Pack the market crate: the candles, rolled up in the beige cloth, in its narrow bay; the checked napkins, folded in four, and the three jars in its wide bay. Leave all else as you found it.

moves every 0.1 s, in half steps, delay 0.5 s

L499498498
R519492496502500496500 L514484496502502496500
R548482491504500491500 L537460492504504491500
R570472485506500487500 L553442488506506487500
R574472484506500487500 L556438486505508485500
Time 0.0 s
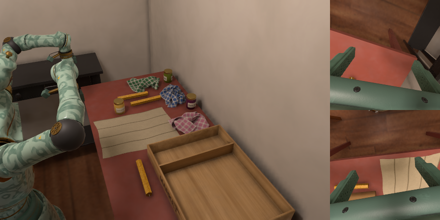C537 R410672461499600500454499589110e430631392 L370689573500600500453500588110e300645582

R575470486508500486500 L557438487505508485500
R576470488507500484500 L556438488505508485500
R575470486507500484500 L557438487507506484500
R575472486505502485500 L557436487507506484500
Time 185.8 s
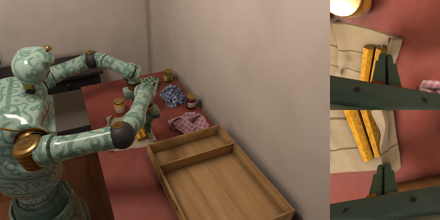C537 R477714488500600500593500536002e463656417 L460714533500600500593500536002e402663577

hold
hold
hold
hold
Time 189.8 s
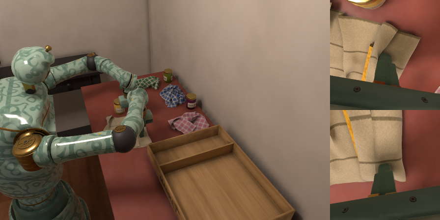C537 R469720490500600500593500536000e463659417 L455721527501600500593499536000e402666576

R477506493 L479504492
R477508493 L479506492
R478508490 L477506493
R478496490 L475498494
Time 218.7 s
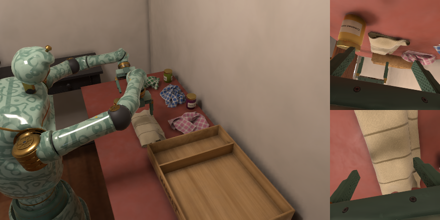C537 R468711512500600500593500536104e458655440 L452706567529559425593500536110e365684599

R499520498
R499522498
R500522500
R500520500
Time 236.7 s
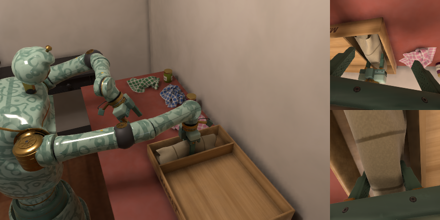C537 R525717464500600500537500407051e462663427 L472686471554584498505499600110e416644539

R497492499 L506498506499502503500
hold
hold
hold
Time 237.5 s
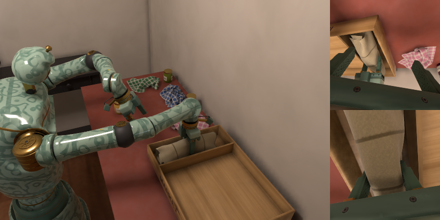C537 R525715464500600500537500407051e462662427 L476686475549587497507500600110e416646541

R487468517521500508500
R489470516521500508500
R489476516521500508500
R489484516521500508500
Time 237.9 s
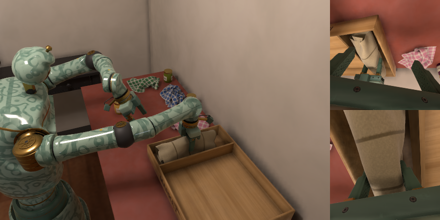C537 R524711467496599509537510408051e463661425 L476686475550587497507500600110e416646541

R489488516521500508500
R489488516521500508500
R489488516521500508500
R487490514518500508500
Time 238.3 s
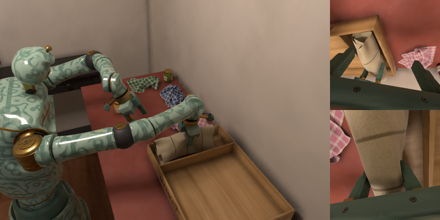C537 R521706470491597524536526410051e463660423 L476686475550587497507500600110e416646541

R491500508512500505500
R497510502
R499516498
R499516498
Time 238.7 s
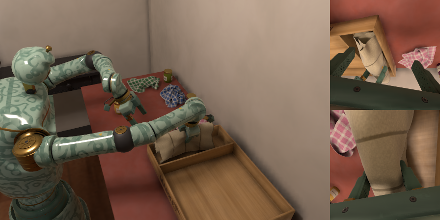C537 R520704473486592537534540415051e463661420 L476686475550587497507500600110e416646541

R499516498
R499514498
R499508498
hold
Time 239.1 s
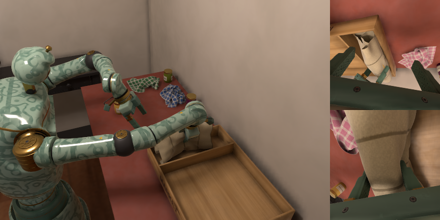C537 R519705475483588543533547418051e464664418 L476686475550587497507500600110e416646541

hold
hold
R497498499
R500498496
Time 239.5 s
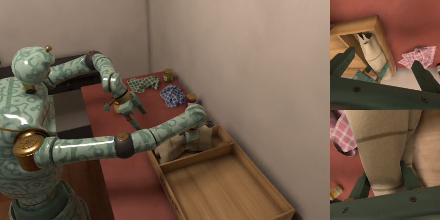C537 R519709474483588543533547418051e464665417 L476686475550587497507500600110e416646541

R503496489
R506496483
R506496478
R507496477
R507496477
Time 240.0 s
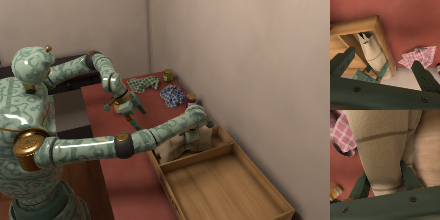C537 R519709474483588543533547418051e464666417 L476686475550587497507500600110e416646541

R506498478
R506498478
R507496477
R508496479
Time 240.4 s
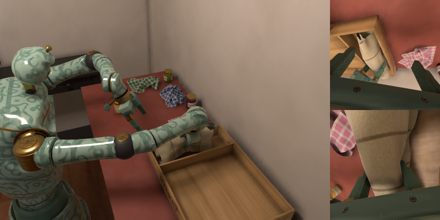C537 R520709471483588543533547418051e464665416 L476686475550587497507500600110e416646541

R506496483
R501496490
hold
hold
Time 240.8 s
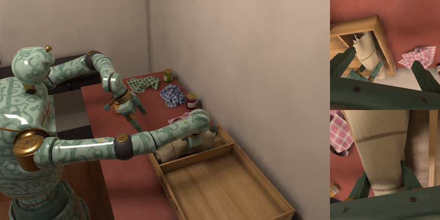C537 R522709466483588544533547418051e464665415 L476686475550587497507500600110e416646541

hold
R500504500494500497500
R500512500488500495500
R500514500484500493500
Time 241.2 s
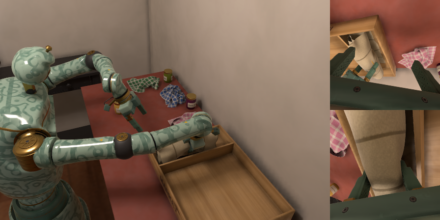C537 R523709463483588544533547418051e464665416 L476686475550587497507500600110e416646541

R500514500484500493500
R500514500484500493500
R500514500484500493500
R500512500484500493500
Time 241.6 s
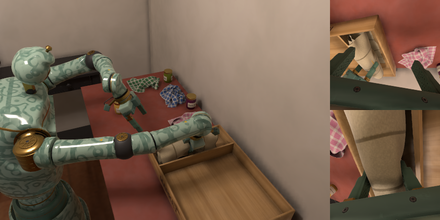C537 R524710463485590540534543416051e464665416 L476686475550587497507500600110e416646541

R502510499484500493500
R500510500483500494500
R500512500483500494500
R500512500484500493500
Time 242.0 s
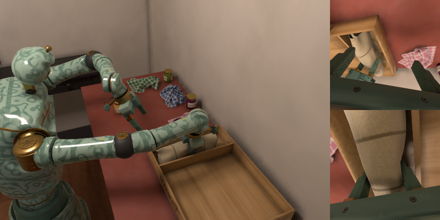C537 R524714463489595529536531412051e464665417 L476686475550587497507500600110e416646541

R502510499484500493500
R502508499487500494500
R500506500488500495500
R499506498491500496500
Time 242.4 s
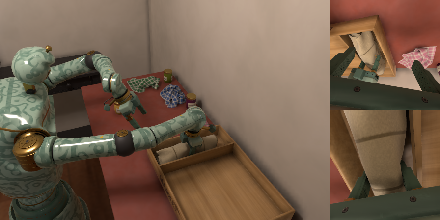C537 R524717463493598518537520409051e464665419 L476686475550587497507500600110e416646541

R499506498492500498500
R499506498492500498500
R500506500493500495500
hold
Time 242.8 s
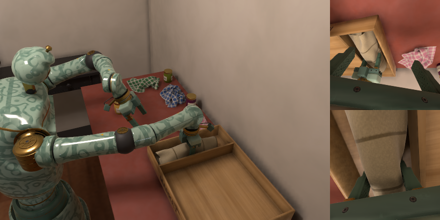C537 R525720463497600508537508408051e463665422 L476686475550587497507500600110e416646541

hold
hold
hold
hold
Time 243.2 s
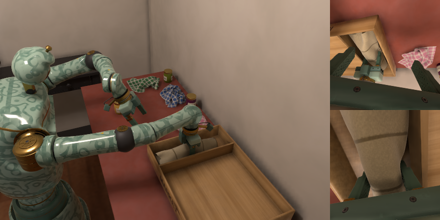C537 R525721463500600501537501407051e463665425 L476686475550587497507500600110e416646541

R497502499499500503512
R498502501
R499500503500500500500
R497498502
R498496501
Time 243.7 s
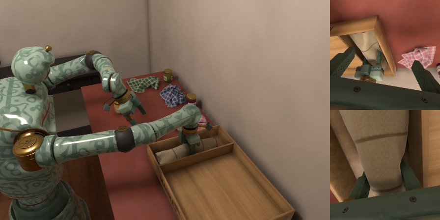C537 R525722463501600500537500407051e463665425 L476686475550587497507500600110e416646541

R497496502
hold
R498498501
hold
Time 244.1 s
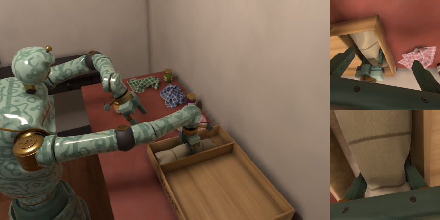C537 R525722463500600500537500407063e463666426 L476686475550587497507500600110e416646541

hold
R499488498
R499480498
R497474499
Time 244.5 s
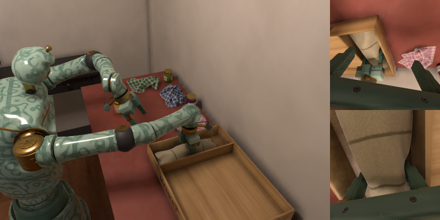C537 R524722464500600500537500407063e463665425 L476686475550587497507500600110e416646541

R497476502
R497476499
R497474499
R496462498
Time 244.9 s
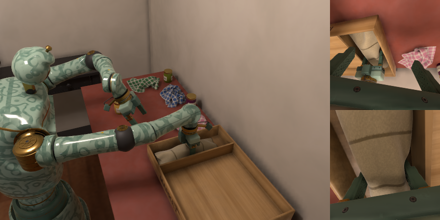C537 R525721464500600500537500407063e463664426 L476686475550587497507500600110e416646541

R493450500
R493442500
R490442499
R492442498
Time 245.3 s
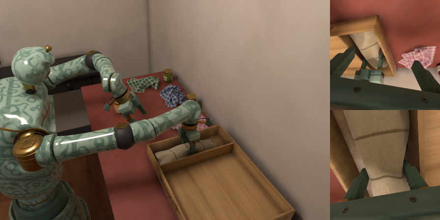C537 R524716464500600500537500407063e463662425 L476686475550587497507500600110e416646541

R492446498
R493466500
hold
hold
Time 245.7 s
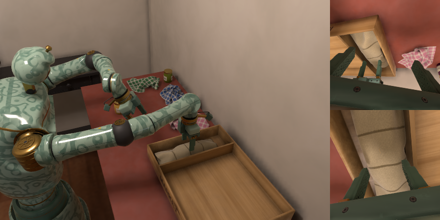C537 R524707464500600500537500407063e462657425 L476686475550587497507500600110e416646541

hold
hold
hold
B501500500
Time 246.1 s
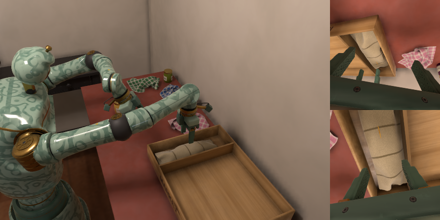C537 R522697463500600500538500407063e461652425 L476686475550587497507500600110e416646541

B503500500
R500498500 B506500500
B510500500
B513500500
B515500500
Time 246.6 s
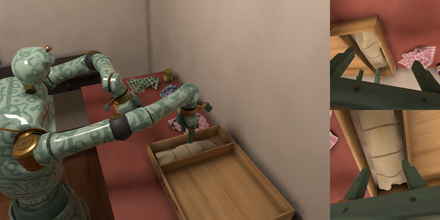C537 R522697463500600500537500407063e461652425 L476686475550587497507500600110e416646541

B517500500
B518500500
B517500500
B517500500
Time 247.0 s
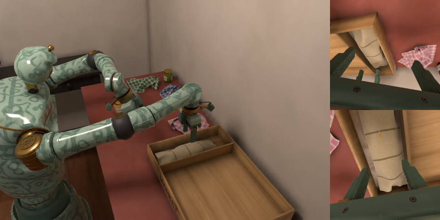C537 R526697465500600500537500407063e465652427 L479686476550587497507500600110e420646542

B515500500
B513500500
B510500500
B507500500
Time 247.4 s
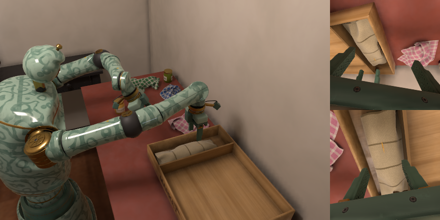C537 R532697467500600500537500407063e471652429 L486687479550587497507500600110e426646545

B504500500
hold
hold
hold
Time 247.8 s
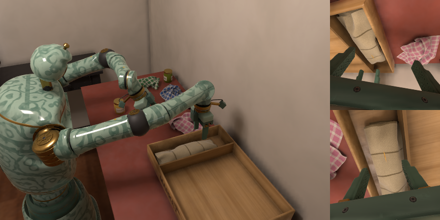C537 R538697469500600500537500407063e476652431 L491686481550587497507500600110e432646547

R486494492500514500479 L504508514502510503493
R474488483500530500500 L510516529507520508500
R465484476502536499500 L512522537508526509493
R464484477502538499500 L511520535508526509500
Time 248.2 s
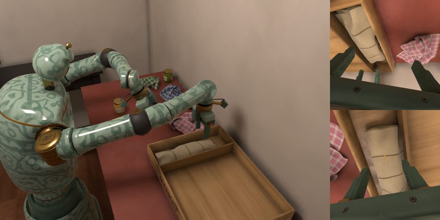C537 R538697470500600500537500407063e477652432 L492686481550587497507500600110e433646547

R464486477500538500500 L512522537506526510493
R465486479500538500500 L512520537506524510500
R465486479500536500500 L512522537508524509493
R466486478500536500500 L511520535509524511500
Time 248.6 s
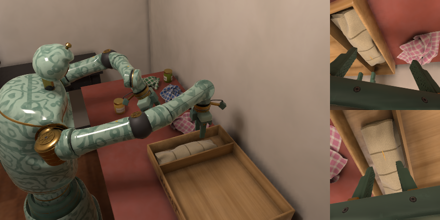C537 R534695467500600500522500402042e478650422 L494689486545589494519497598096e433650551

R465486479501536502500 L512520537509526511493
R465486479501536502500 L512520537508526509500
R466486478500536500500 L512522537508524509493
R466486478500536500500 L511520538508524509500
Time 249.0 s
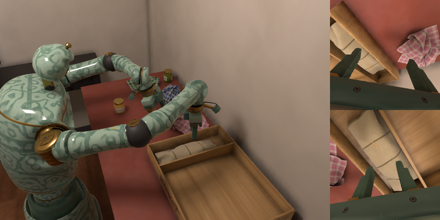C537 R528693463501600500498500400042e477648413 L496693492538592491534495594082e433655554

R465486479500538500500 L512520537508526509493
R465486479500538500500 L512520537508526509500
R466486478500536500500 L512522537508524509493
R466486478501536502500 L511520538508524509500
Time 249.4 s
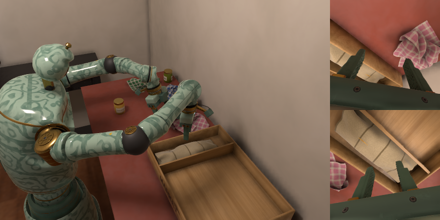C537 R520690458500600500469500405042e475647402 L499699501528596490554493584068e433660556

R465486479501536502500 L511520538508524509493
R465486479500536500500 L513518539508524509500
R466486478500536500500 L513520539510526508495
R466484478500536500500 L513520539510526508500
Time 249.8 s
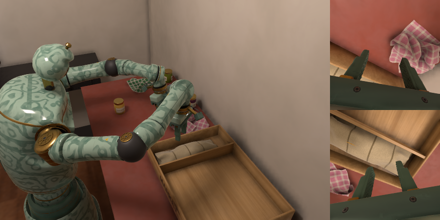C537 R514688454501600500448500415042e474647396 L502703508520597491567493574054e434663555

R466486478500536500500 L513520539508524509500
R465486479500536500500 L512520537508524509500
R465486479501536502500 L513520539510526508500
R467486480501534502500 L512518537510524508500
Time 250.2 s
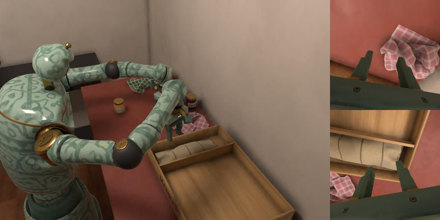C537 R506685449501600500425500434042e471648388 L505708517511599493581495558042e435665551

R479492487500522500500 L507510524506514506500
R493496495
R498498501
hold
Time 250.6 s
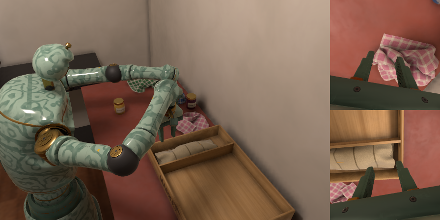C537 R499682445501600500410501455042e468648382 L508712525502600498591499542042e437666543

hold
hold
L498522501
L497546502
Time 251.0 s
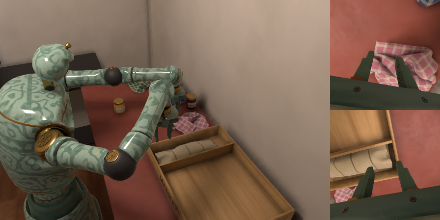C537 R497681443501600500407501464042e467648381 L509714528499600500593501536042e437665536

L498560504
L499556503
L498540501
L498524501
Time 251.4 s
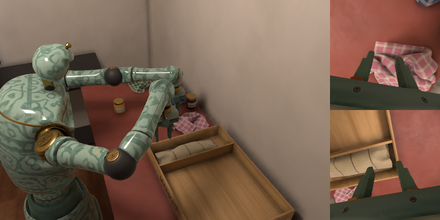C537 R497681443501600500407500464042e467648381 L509715528500600500593500536042e437666536

L500510500
hold
hold
hold
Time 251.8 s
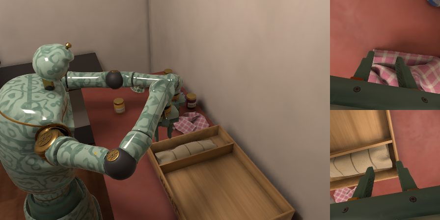C537 R497681443500600500407500464042e467648381 L508726528499600500593501536042e437672539

L500502500500500500497
L503502501500500500496
L505502501
L506502503500500500497
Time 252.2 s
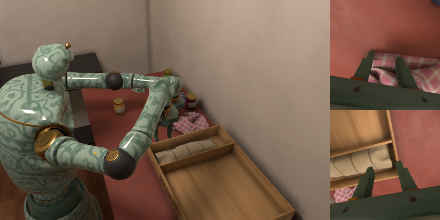C537 R497681443500600500407500464042e467648381 L509727528500600500593500536042e437673538

L506502503e499488463
L502502503502500499497e501490458
Le500496477
L497502499500500500497e500500504
Le500506521
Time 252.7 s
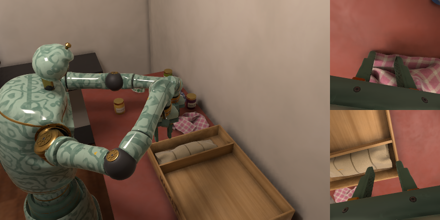C537 R497681443500600500407500464042e467648381 L509727529500600500593500536038e437672536

L499502503500500500497e501508522
hold
L501502502500500500497
hold
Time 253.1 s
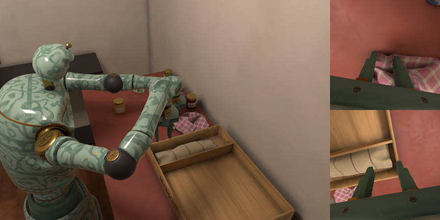C537 R497681443500600500407500464042e467648381 L510727529500600500593500536029e437670529

L500502500500500500497
hold
L500502500500500500497
Le498504508
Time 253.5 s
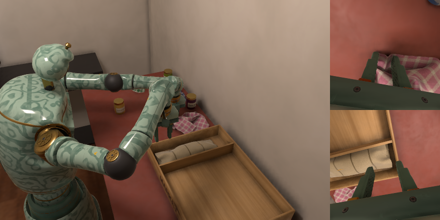C537 R497681443500600500407500464042e467648381 L510727529500600500593500536023e437671532

L500502500500500500497
hold
L498502501500500500497
hold
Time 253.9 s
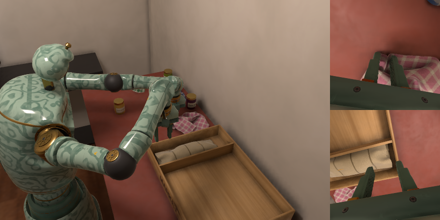C537 R497681443501600500407500464042e467648381 L510727529500600500593500536020e437671531

L498502501500500500497
hold
L500502500500500500497
hold
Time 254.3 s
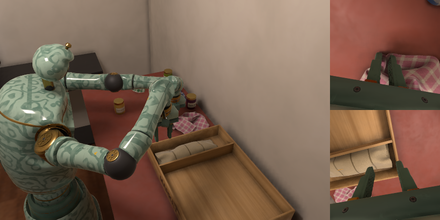C537 R497681443500600500407500464042e467648381 L510727529500600500593500536014e437671532

hold
hold
L498502501500500500497
hold
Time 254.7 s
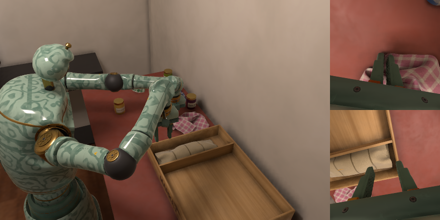C537 R497681443500600500407500464042e467648381 L510727529500600500594500535002e437671532

hold
L496492498500498500504
L491480496
L489474497
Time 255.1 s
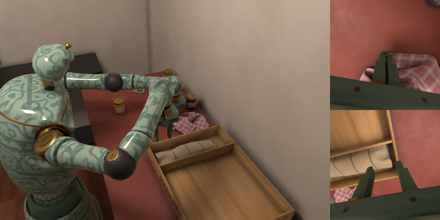C537 R497681443500600500407500464042e467648381 L510727529500600500594500535002e437671532

L487472498
L488472495
L488468495
L486450492501500497500
